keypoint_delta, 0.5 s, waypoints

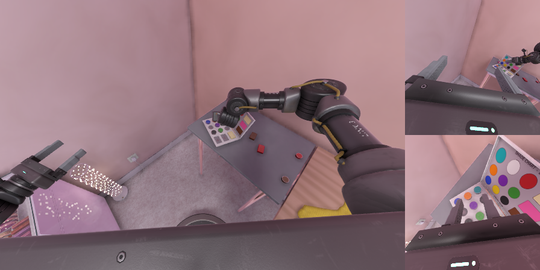R 104 529 541, 0 67 74, 100 0 1, 44. L -454 392 242, 36 7 93, 93 -9 -35, 110. Camera 647, 0 79 61, 100 0 0

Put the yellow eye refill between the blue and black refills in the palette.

R605433561460501481457501510 L500500500
